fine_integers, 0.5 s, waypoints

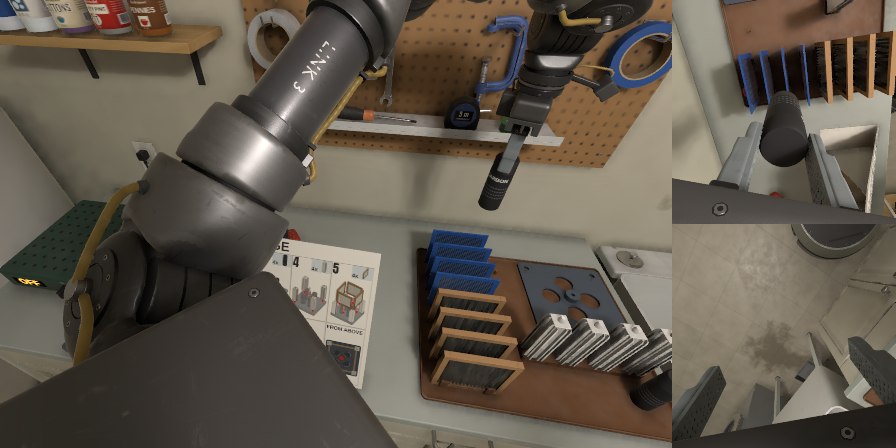R 342 -390 1238, 0 0 -100, 0 100 0, 110. L 632 279 1287, 0 0 -100, -92 -40 0, 39. Base. Head 54 43. Camera 99 67 1584, 43 59 -68, 81 -59 0
34168,-39032,123771,-9,-31406,-2,11000,63237,27946,128663,26237,-17272,33,3856,0,0,0,9438,7545

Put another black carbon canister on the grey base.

34178,-39012,123787,-9,-31408,1,11000,63198,28058,128682,26237,-17266,35,2838,2,0,845,9417,7546
